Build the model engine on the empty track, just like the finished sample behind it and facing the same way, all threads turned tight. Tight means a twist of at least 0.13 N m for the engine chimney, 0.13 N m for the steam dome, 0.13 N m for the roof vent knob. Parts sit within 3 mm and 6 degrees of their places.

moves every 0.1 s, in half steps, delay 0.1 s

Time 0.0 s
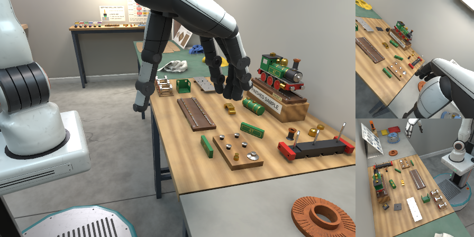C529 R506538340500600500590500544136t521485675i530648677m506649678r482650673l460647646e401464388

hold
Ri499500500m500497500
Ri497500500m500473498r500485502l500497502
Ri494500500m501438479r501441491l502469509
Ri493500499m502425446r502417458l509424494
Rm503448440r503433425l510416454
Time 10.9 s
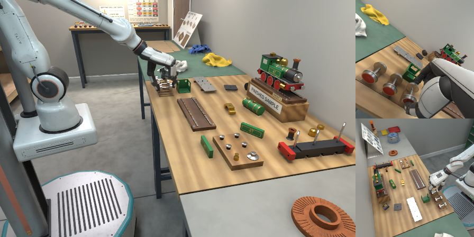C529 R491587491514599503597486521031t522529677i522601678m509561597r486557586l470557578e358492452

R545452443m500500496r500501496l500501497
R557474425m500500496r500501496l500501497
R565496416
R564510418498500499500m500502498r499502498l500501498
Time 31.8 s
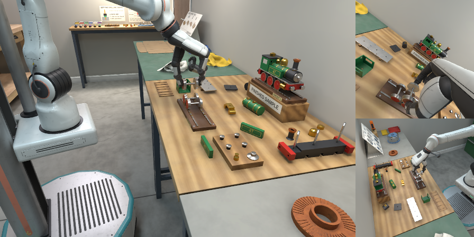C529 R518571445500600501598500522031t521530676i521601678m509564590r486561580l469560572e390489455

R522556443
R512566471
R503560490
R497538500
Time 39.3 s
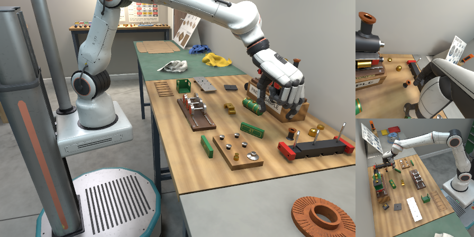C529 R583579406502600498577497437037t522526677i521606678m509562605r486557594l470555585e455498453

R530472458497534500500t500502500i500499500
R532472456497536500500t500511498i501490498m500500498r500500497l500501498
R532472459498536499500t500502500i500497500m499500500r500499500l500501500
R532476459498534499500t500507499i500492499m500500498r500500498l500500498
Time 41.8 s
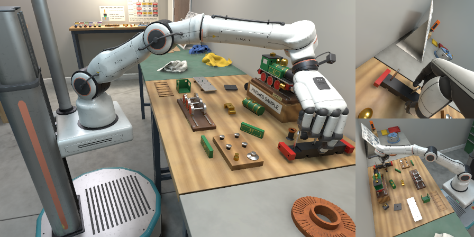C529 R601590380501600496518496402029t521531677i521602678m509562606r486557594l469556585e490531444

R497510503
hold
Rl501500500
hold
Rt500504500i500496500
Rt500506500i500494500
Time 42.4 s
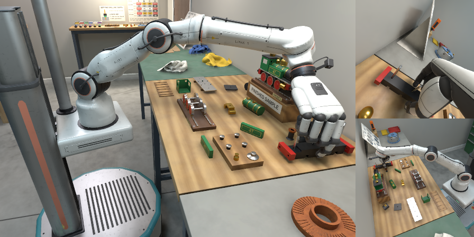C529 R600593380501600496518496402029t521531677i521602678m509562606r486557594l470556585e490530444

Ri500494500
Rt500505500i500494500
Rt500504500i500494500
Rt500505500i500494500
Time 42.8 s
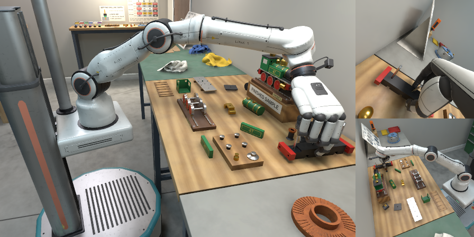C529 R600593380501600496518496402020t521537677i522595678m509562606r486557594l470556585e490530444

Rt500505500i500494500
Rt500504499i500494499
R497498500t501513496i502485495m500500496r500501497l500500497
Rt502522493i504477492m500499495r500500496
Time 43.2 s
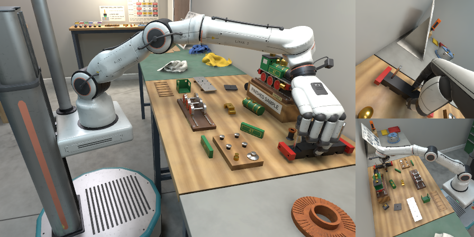C529 R600593380501600496518496402015t522540677i521591679m509562605r486557593l470556584e490530444

R497494500t502525492i504475491r500500496l501501496
R496476502m500500495r500500496l501501496
R495458503m500500495r500500496
R483444512498492499500m500500496r500501496l500501497
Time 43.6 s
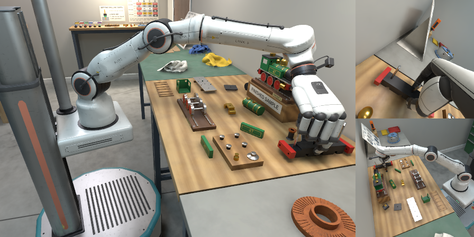C529 R600590381501600496518496402013t522541676i522590678m509562598r486557587l470557579e489530444

R468442523501482498500m500500496r500501496l500501497
R452444533503474497500m500500496r500501496l500501497
R441452539503468497500m500500496r500501496l500501497
R437466544503466497500m500501496l500501497
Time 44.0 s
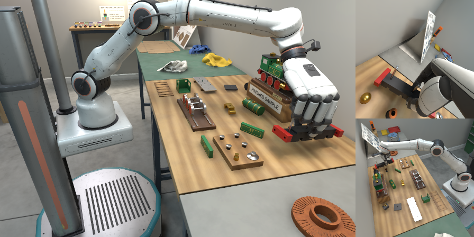C529 R593581386502600497532496405013t522541676i522590678m509562593r486558583l470558575e479517446

R436474546504466498500r499501498
R436480546504466498500m500502498r499502498
R436484543504464498500
R434486544504464498500
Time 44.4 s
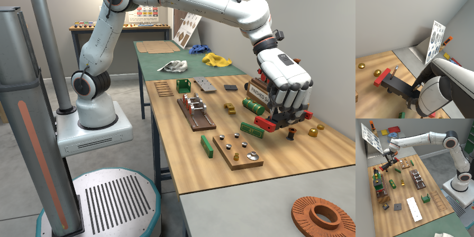C529 R580577396504600499556497417014t522541676i522590678m510564590r486560580l469559573e459500452

R436486546504466498500
R437486544504466498500
R436488543504464498500
R437488544506464499500
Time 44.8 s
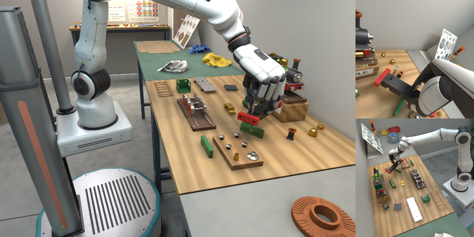C529 R564575407505600501579497438015t522541676i522590678m510564589r486560580l469559573e437491457

R437488544506464499500
R438488542506464499500
R437488544506464499500
R440488544506464499500
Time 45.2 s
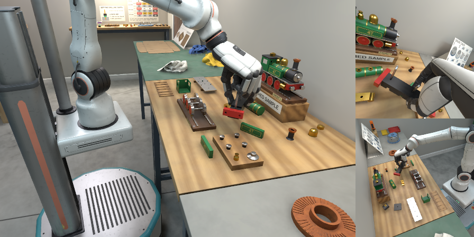C529 R552574416505600504591497459015t521541676i522590678m510564589r486560580l469559573e426489461

R442488545506464499500
R440488544506466499500
R439488545506464499500
R439488545507462501500
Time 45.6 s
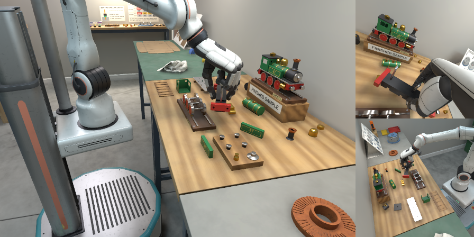C529 R539573425505600506599496484015t521541676i522590678m510564589r486560580l469559573e414489466

R442490545506464502500
R442494545506464502500
R448500540506468502500
R462510530506476502500
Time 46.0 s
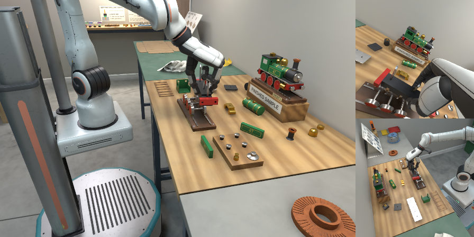C529 R526572435503600509599496511015t521541676i522590678m510564589r486560580l469559573e405490472

R473516519506484502500
R487510510504490501500
hold
hold
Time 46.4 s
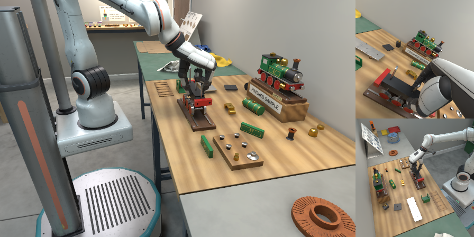C529 R521576439503599511598495521015t521541676i522590678m510564589r486560580l469559573e403490473

hold
R500496500
R500496500502500501500
R500498500
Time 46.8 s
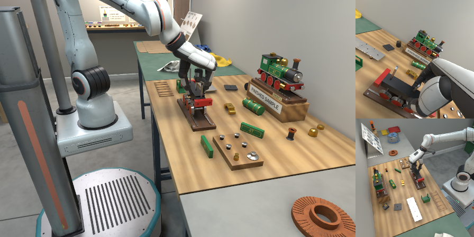C529 R521576439502599511598496521015t521541676i522590678m510564589r486560580l469559573e404490473

hold
hold
hold
R502496501500502500500
R503498500499502502500
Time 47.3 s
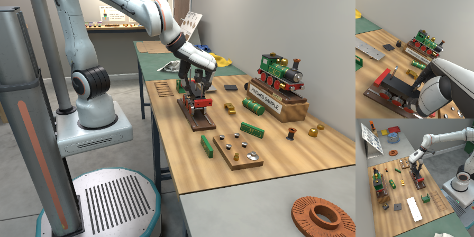C529 R521576439502599512598496521015t521541676i522590678m510564589r486560580l469559573e404490473

R502502501
R500506500
R500510500498500499500
R500514500
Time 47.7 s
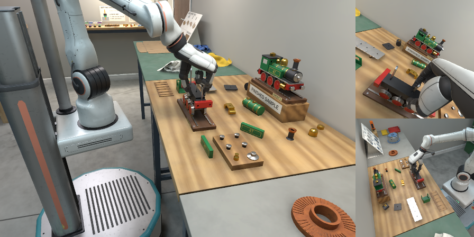C529 R521578439501599510598497521015t521541676i522590678m510564589r486560580l469559573e405490472

R499520502500500500500
R498524499
R500520500
R500512500
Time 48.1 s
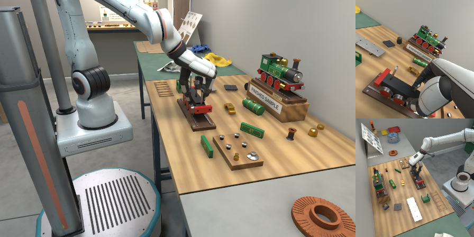C529 R522583439501599510598497521014t522541676i522590678m510564589r486560580l469559573e406490472

hold
hold
R498494499
R500486500
R500478500
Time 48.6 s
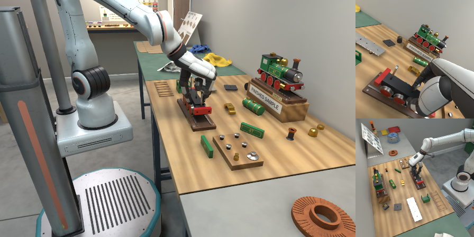C529 R521583439501600510598497521014t522541676i522590678m510564589r486560580l469559573e406490472

R499474502
R500474500
R502476501
R500476500
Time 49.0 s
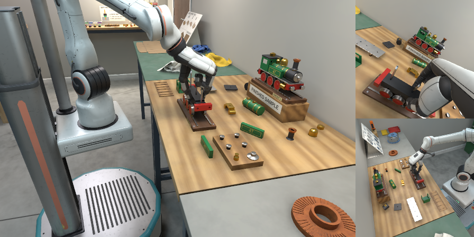C529 R522579439501600510598497521014t521541676i522590678m510564589r486560580l469559573e404490472

R500478500
R500484500
hold
hold
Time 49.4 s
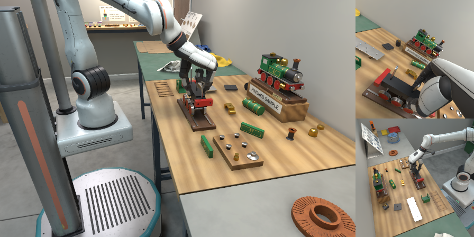C529 R522576439501600510598497521014t521541676i522590678m510564589r486560580l469559573e404490473

hold
R498500499
R498504499
R498508499
R499512502
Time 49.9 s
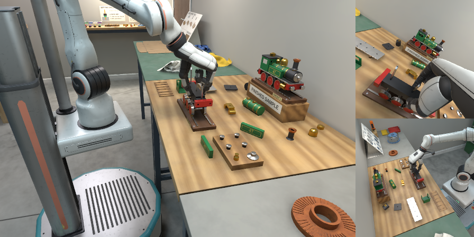C529 R521577439501600510598497521014t521541676i522590678m510564589r486560580l469559573e404490473

R499520502
R500528500
R500524500
R500516500
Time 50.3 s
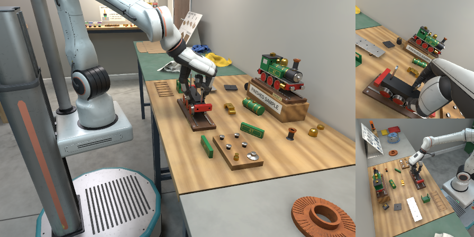C529 R521582439501599510598497521014t521541676i522590678m510564589r486560580l469559573e405490472

hold
hold
hold
R498492499
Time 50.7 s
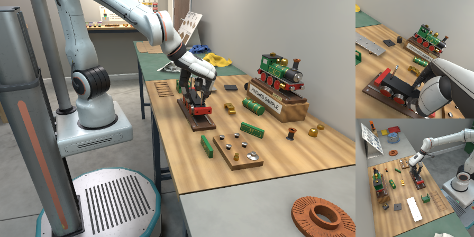C529 R522584439501600510598497521014t522541676i521590678m510564589r486560580l469559573e406490471

R498484499
R500478500
R500476503
R502476501
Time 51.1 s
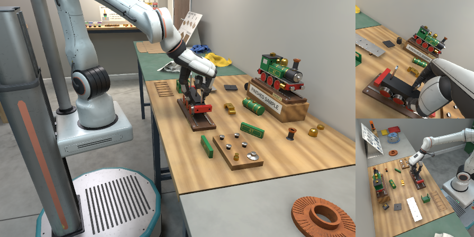C529 R521580439501600510598497521014t521541676i522590678m510564589r486560580l469559573e405490472

R500476500
R500476500
R500478500
hold
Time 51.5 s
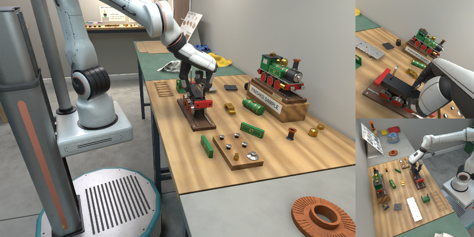C529 R522577439501600510598497521014t521541676i522590678m510564589r486560580l469559573e404490473

R500492500
hold
hold
R498500499
R498504499
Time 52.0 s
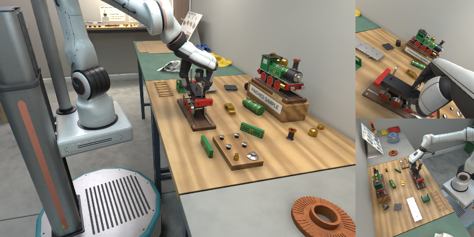C529 R522576439501600510598497521014t521541676i522590678m510564589r486560580l469559573e404490473

R498508499
R499512502
R499520502
R500528500
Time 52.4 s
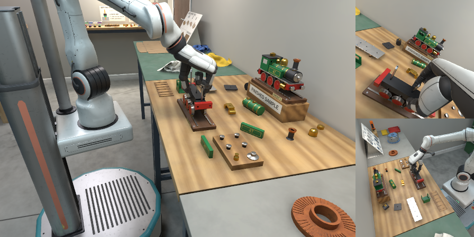C529 R521579439501599510598497521014t521541676i522590678m510564589r486560580l469559573e405490472

R500524500
R500514500
R499504502
hold
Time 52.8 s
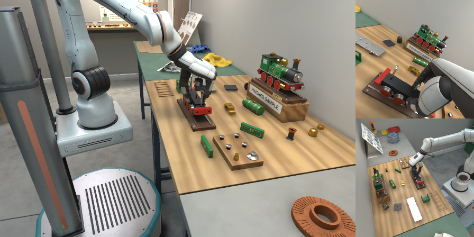C529 R522584439501600510598497521014t522541676i521590678m510564589r486560580l469559573e406490471

hold
R500502500t501512497i502488497
Rt500499500i500499500
Ri500501500
Rt500499500i500501500
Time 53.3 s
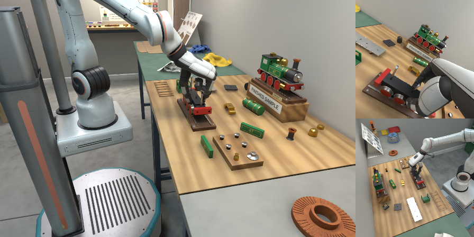C529 R522584439501600510598497521017t522539676i521591678m510564589r486560580l469559573e406490471

R500498500t499499500i500502500
Rt499497500i500502500
Rt499491500i500509499m500498504r500500504l501498503
R500496500t499486500i500513500m500499505r500498505l501496505
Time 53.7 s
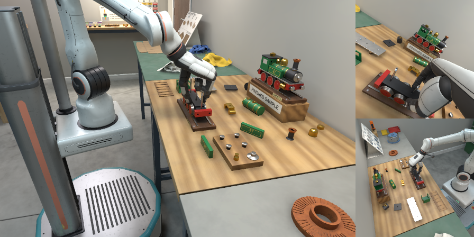C529 R522584439501599510598497521019t522538676i521593678m510564589r486560580l469559573e406490471

R500482500t500484500i500517500m499497511r500496506l501498507
R499464502t500484500i500517500m499499510r500498507l500499505
R499454502t500486500i500515500m499500508r500499506
R500452500t500492500m500501504r500501505l501500502
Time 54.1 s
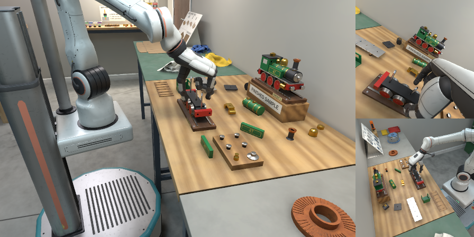C529 R522580439501599510598497521046t522520677i521613678m509561601r486557588l469556580e405490472

R501452498r500500503l501500502
R500452500m500500501r500500503l501500502
R500452500m500500501l500500503
R503454500499496502500
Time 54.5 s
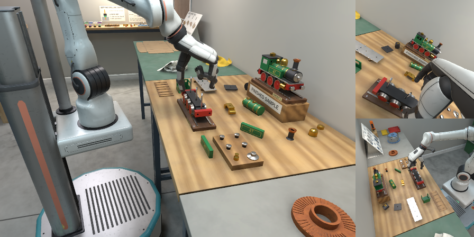C529 R521568439501599510598496521059t521511677i521622678m509562605r486557593l470556583e402490474

R513470503500486503500
R522488508503476503500
R528500507502468504500l501500500
R530504507502466504500
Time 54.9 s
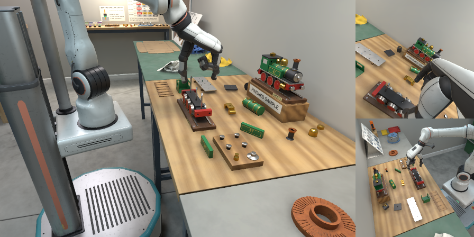C529 R524563440499599510595498530059t521511677i521622678m509562605r486557594l469556585e407489471

R530506507503466503500
R531506510505464504500
R529508509502464504500
R529512509502466504500
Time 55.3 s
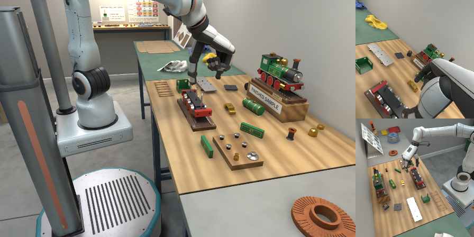C529 R530564441494599510584500554059t521511677i521622678m509562605r486557594l470556585e420489463

R529516509503466503500
R529520509503466503500
R528524510502466504500
R529526512502466504500
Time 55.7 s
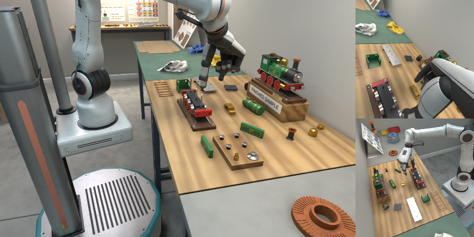C529 R537568443488599508564502577059t521511677i521622678m509562605r486557594l470556585e439492454

R529526512503466503500
R529526509503466503500
R528528510502464504500
R528528510502466504500
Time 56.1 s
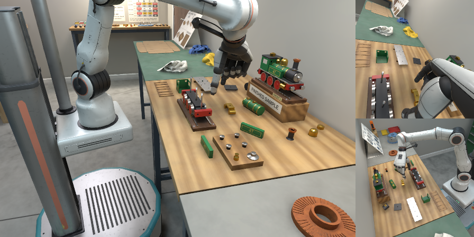C529 R544574445483598505541502591059t521511677i521622678m509562605r486557594l470556585e454498449

R528526510502466504500
R528526510502466504500
R528528510502464504500
R526526509502466504500
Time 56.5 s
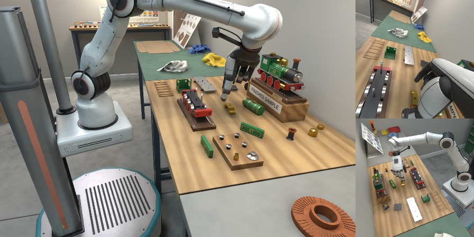C529 R550580447479598501515502599059t521511677i521622678m509562605r486557594l470556585e469508447

R525524511502468504500
R522524511502470504500
R515526507500478503500
R507528504499488502500
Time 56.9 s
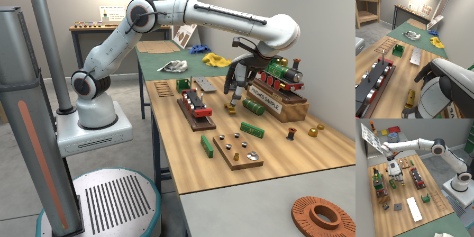C529 R555585449477597498493500600059t521511677i521622678m509562605r486557594l470556585e479516446

R502516501500496500500
hold
R497498500
hold
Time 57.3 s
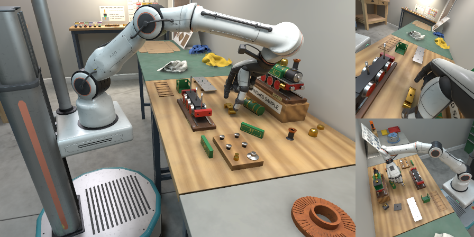C529 R557589449476597497487500599059t521511677i521622678m509562605r486557594l470556585e482520447

R497502500
R497516500
R497532500500498500500
R497536500
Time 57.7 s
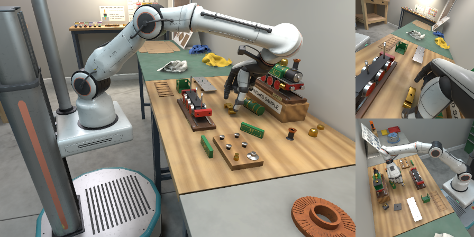C529 R557591449476597497487500599059t521511677i521622678m509562605r486557594l470556585e482520447

R499528502
R497514500
hold
hold
